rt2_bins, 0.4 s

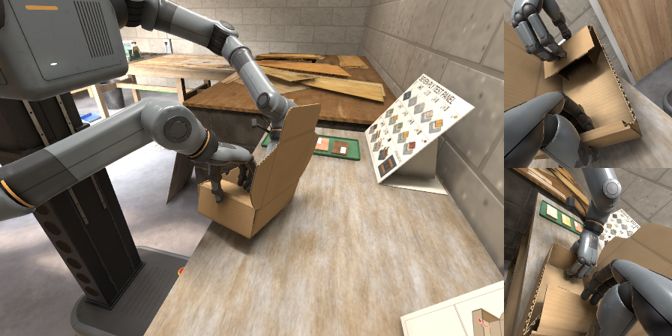R 478 -38 121, 11 4 -99, 61 79 10, 52, tips 7 -2 122, 25 66 124, 6 68 124, -14 65 121. L 530 112 24, 0 0 -100, -2 100 0, 15, tips 14 -29 124, 25 -59 122, 6 -62 123, -14 -64 121. Base. Camera 633 -460 454, -22 82 -53, 96 26 0

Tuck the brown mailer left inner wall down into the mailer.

0 118 161 130 137 121 73 228 128 130 127 128 127 128 128 128 128 128 128 128 128 128 128 128 128 128 246 128 128 128 128 128 128 128 128 128 128 129 128 128 128 128
